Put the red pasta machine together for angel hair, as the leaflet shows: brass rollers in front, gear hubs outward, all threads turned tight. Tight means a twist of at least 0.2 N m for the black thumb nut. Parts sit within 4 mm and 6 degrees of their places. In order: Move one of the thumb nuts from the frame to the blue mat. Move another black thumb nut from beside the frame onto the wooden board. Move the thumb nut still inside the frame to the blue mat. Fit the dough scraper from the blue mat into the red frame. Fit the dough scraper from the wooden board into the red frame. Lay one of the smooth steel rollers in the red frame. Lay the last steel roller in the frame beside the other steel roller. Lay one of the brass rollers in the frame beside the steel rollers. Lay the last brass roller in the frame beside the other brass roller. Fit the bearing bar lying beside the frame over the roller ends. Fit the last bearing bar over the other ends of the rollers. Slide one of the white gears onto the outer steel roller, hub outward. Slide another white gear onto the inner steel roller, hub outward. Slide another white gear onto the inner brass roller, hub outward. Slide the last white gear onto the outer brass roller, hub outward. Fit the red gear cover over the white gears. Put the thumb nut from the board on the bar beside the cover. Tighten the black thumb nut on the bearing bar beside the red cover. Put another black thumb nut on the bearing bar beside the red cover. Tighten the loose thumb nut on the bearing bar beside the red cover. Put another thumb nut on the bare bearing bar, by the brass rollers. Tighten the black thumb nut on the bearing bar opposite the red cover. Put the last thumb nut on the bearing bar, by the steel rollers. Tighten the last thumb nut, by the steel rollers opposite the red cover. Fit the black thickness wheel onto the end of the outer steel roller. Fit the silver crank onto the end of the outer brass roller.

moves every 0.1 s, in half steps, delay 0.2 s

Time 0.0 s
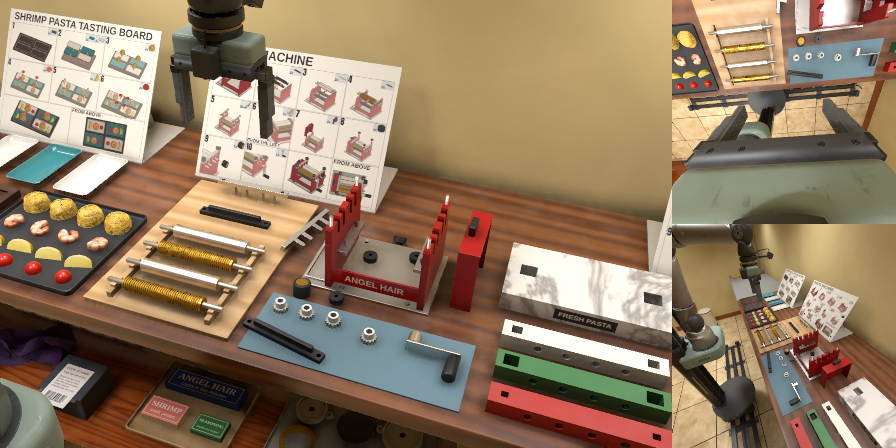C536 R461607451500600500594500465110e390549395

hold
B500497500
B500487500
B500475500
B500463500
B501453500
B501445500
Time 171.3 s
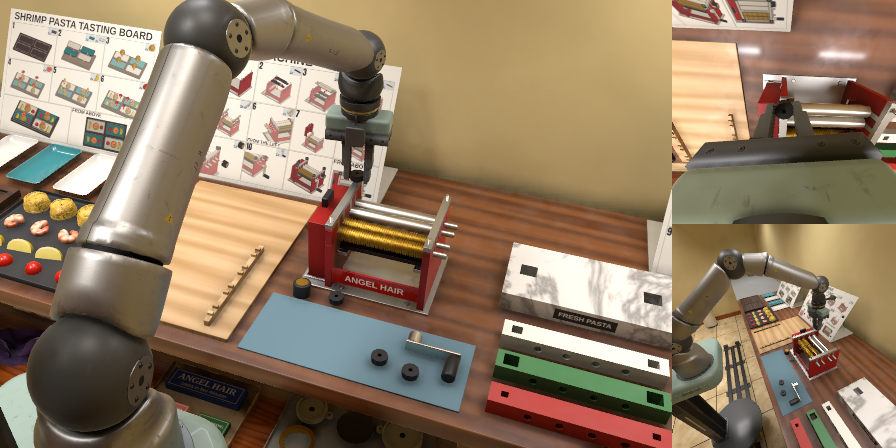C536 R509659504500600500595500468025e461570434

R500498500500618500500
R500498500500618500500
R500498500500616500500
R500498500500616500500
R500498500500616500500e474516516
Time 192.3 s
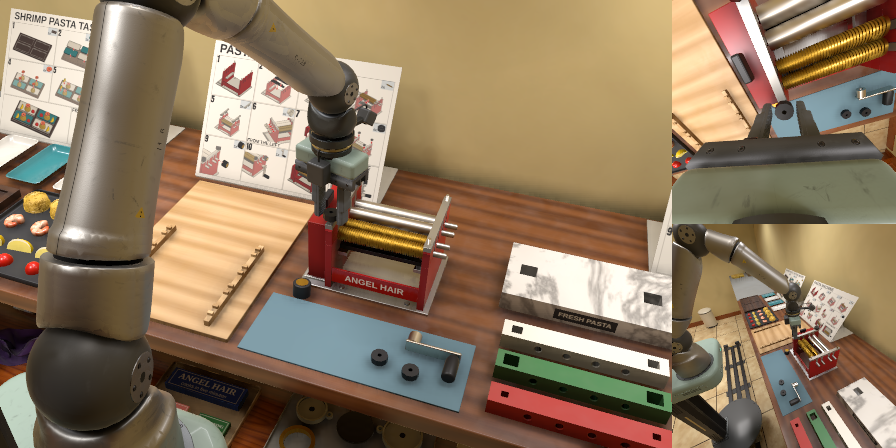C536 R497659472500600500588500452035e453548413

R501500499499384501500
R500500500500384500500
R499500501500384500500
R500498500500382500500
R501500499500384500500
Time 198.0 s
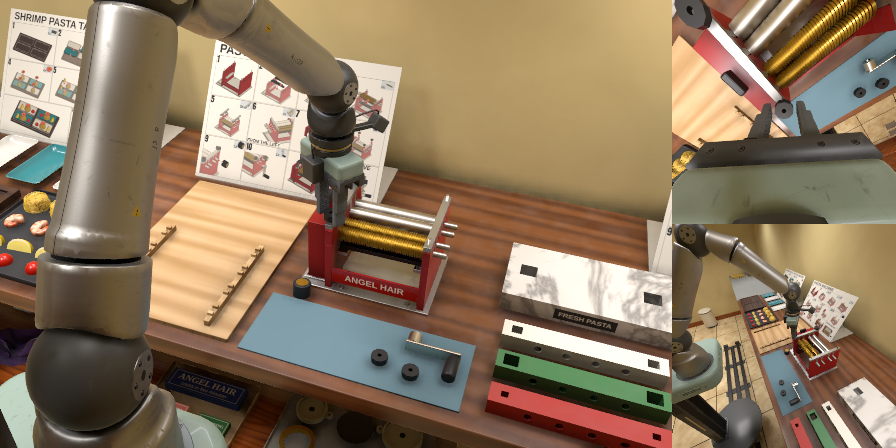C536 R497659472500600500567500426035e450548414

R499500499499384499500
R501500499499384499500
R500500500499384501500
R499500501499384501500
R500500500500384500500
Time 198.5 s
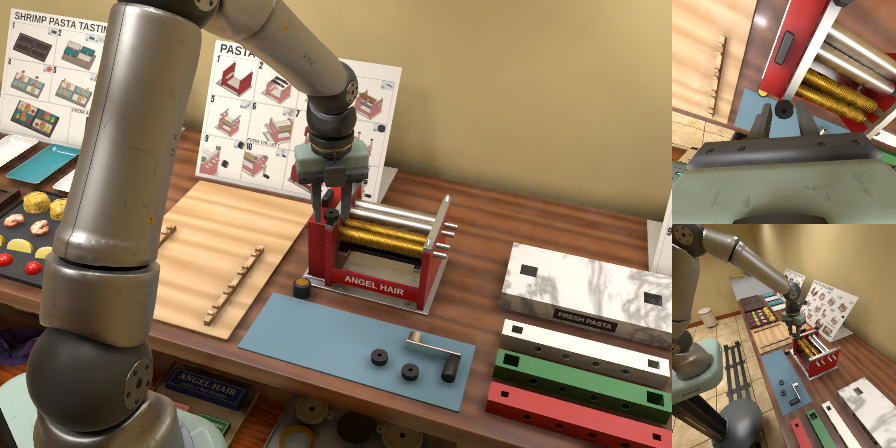C536 R498659472501600500596499528035e458547410

R500498500500384500500
R500500500500384500500
R500500500500384500500
R500500500500384500500
R500500500500392500500e520502491
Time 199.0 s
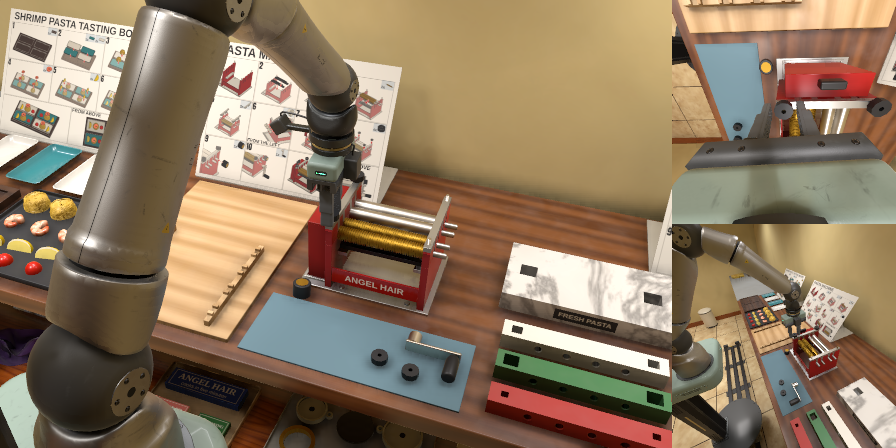C536 R497659472500600500517500599035e465547406

R500500500500432500500
R500500500500484500465
R500500500500546500500
R500500500500596500500
R500500500500614500500
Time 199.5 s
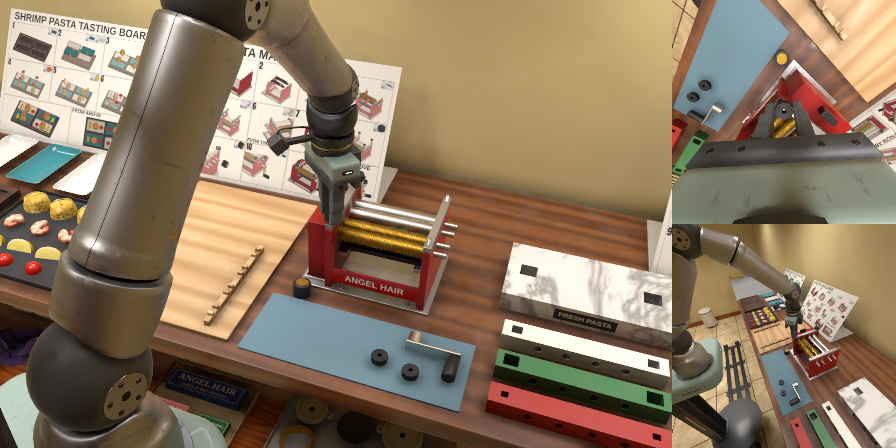C536 R498659472500600500461500592026e470547404

R500500500500616500500
R500500500500618500500
R500500500500618500500
R500500500501616499500
R500500500501616499500
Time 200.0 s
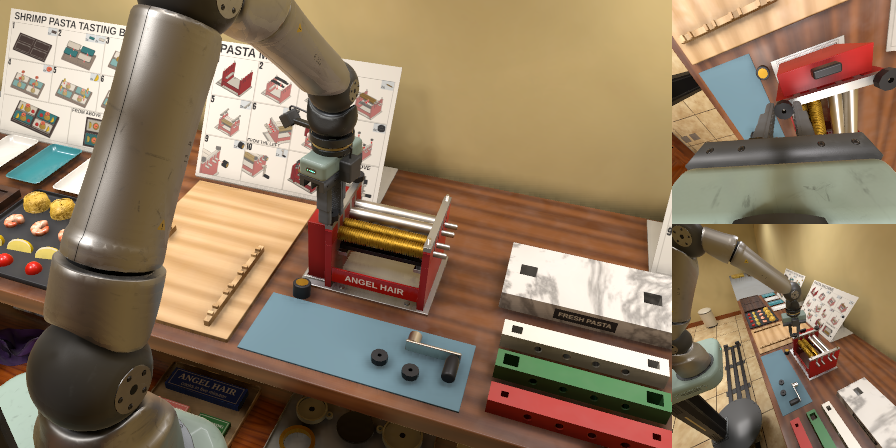C536 R498659472500600500564500577026e463547407

R500500500501616499500
R500500500501616499500e467502518
R500500500501616499500
R500500500501616499500
R500500500501616499500
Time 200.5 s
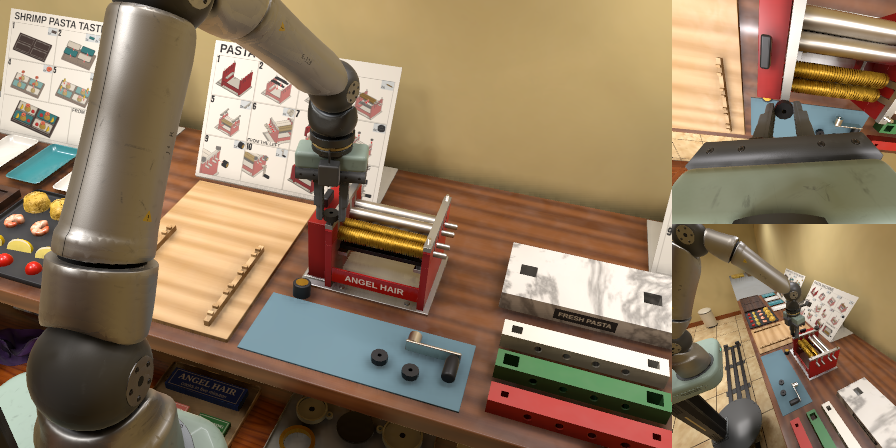C536 R498659472500600500597500476026e456547411

R500500500500616500500
R500500500500616500500
R500500500500618500500
R500500500500616500500
R500500500500616500500e462514522
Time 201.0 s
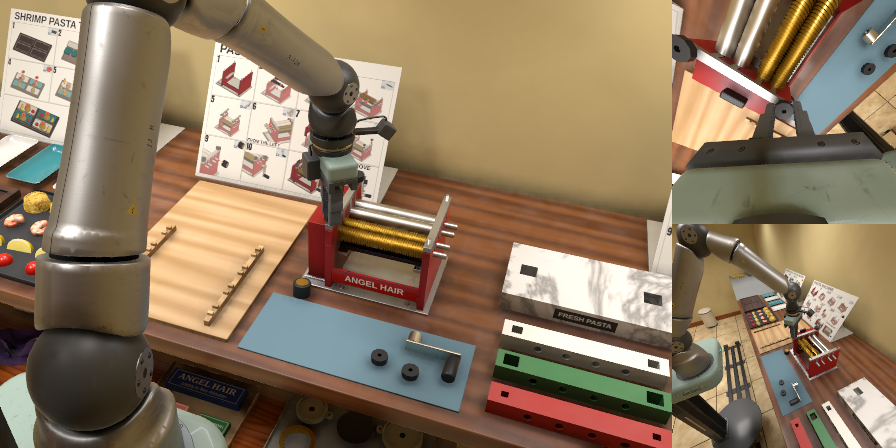C536 R498659472500600500521500402026e448549416

R500500500500616500500
R500500500500616500500
R500500500500616500500
R500500500500618500500
R500500500499616499500
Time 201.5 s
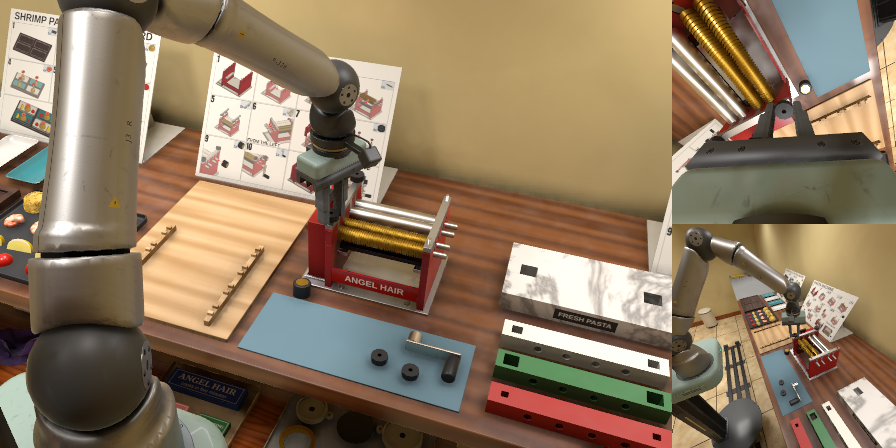C536 R498659472500600500421500439026e439553422

R500498500499608499500
R500498500500566500500
R500498500500514500510
R500498500500454500509
R500500500500406500500e522482482
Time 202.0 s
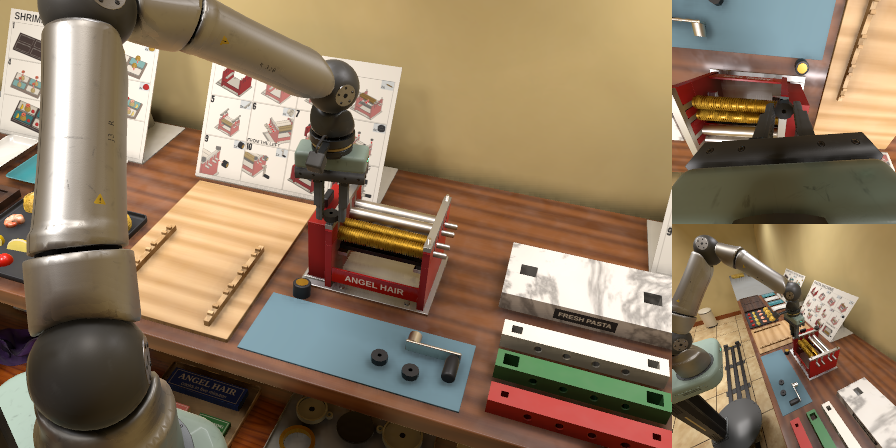C536 R498659472500600500402500518026e431558427

R500500500500386500500
R500500500500384500500
R501500499500384500500
R500500500500384500500
R499500501500384500500
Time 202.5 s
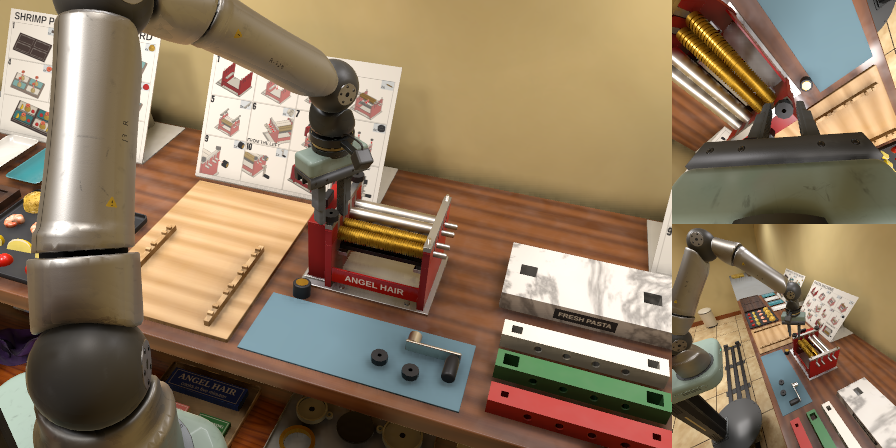C536 R498659472500600500426500433035e438554422

R500500500500384500500
R500500500500384500500
R500500500499384499500
R499500499499384499500
R500500500499384501500
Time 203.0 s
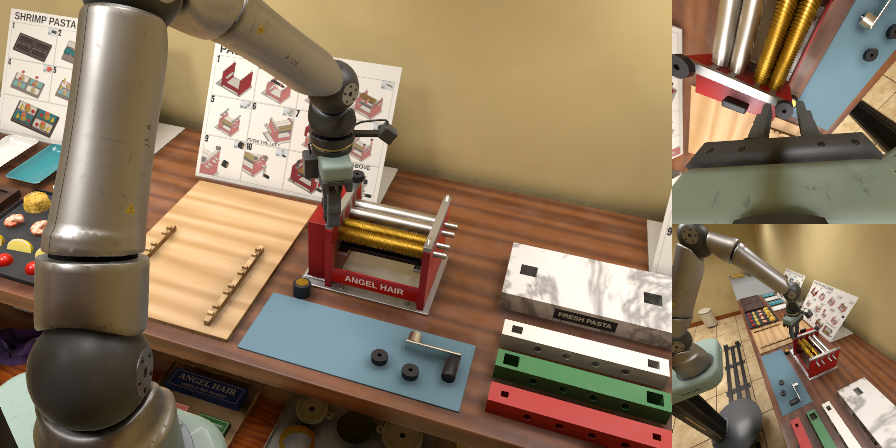C536 R498659472501600500528500404035e447549416

R500498500499384501500e524496487
R500500500500384500500
R500500500500384500500
R501500499500384500500
R500500500500384500500
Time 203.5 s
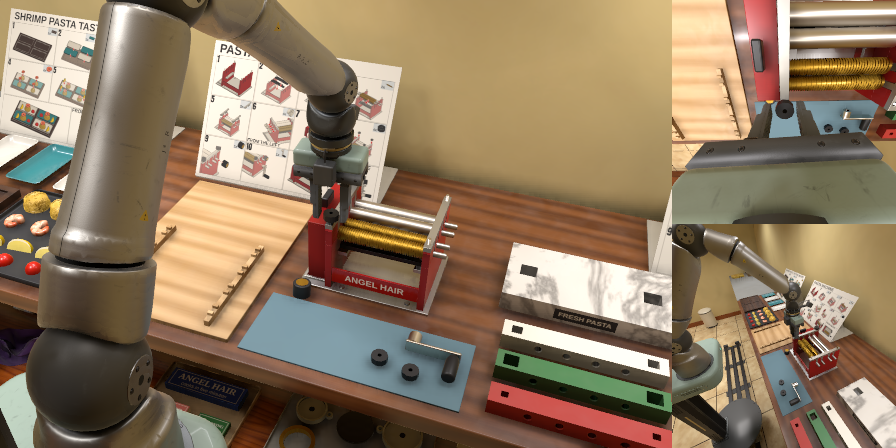C536 R497659472501600500599500483035e455547412

R499500501500384500500
R500500500499384499500
R500500500499384499500
R500500500499382501500
R500500500499384501500
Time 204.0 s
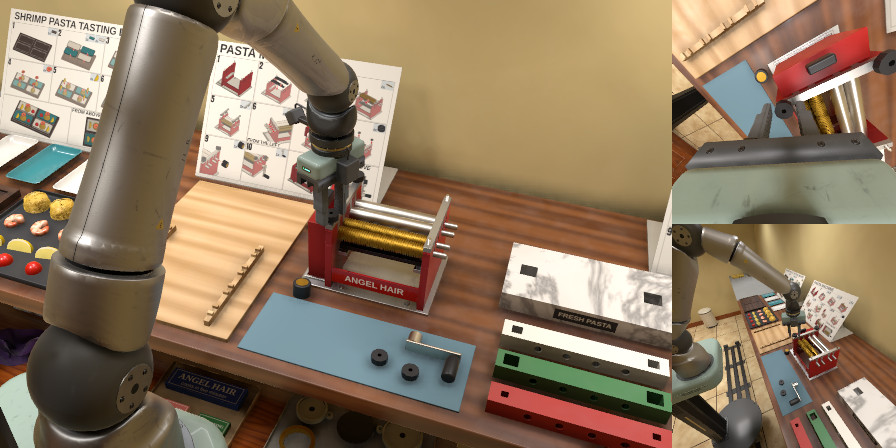C536 R498659472501600500558500582035e462547407

R500500500500384500500
R500500500500392500500e518500490
R500500500500434500500
R500500500500478500500
hold
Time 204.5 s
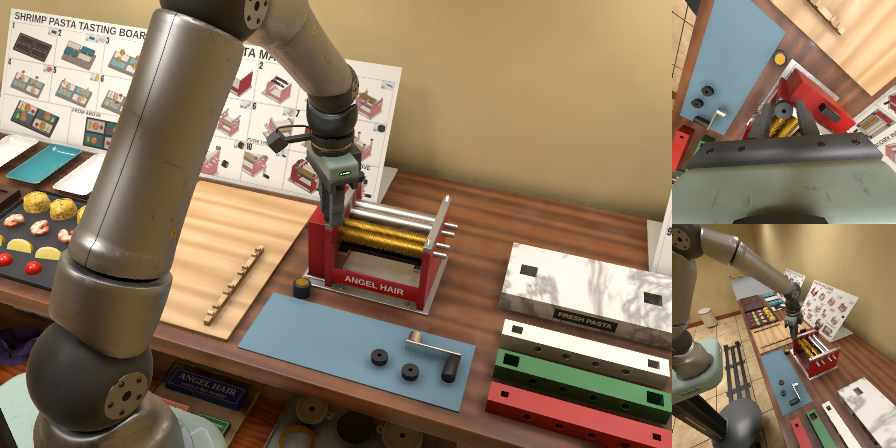C536 R498659472501600500459500591035e469547404

hold
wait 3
R500502500
hold
hold
hold
